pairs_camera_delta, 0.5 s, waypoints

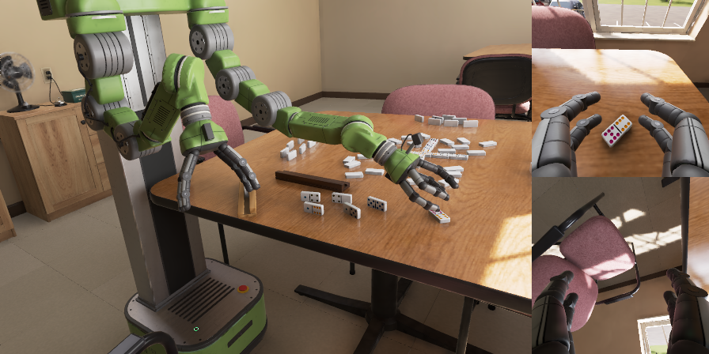R -94 34 777, 29 96 -4, 87 -25 42, 126, tips 18 -74 147, 18 74 147, -18 74 147, -18 -74 147. L 413 42 903, 72 61 -34, -62 33 -71, 56, tips 18 36 147, 18 -36 146, -18 -36 147, -18 36 147. Camera 1219, -9 -93 -36

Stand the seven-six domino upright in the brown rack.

R: position x=+0 y=+0 z=+0 | L: position x=+0 y=+33 z=+13 grip=+1 thumb thumb_x=+0 thumb_y=+0 thumb_z=+0 index index_x=+0 index_y=-1 index_z=+0 middle middle_x=+0 middle_y=+0 middle_z=+0 ring ring_x=+0 ring_y=+0 ring_z=+0
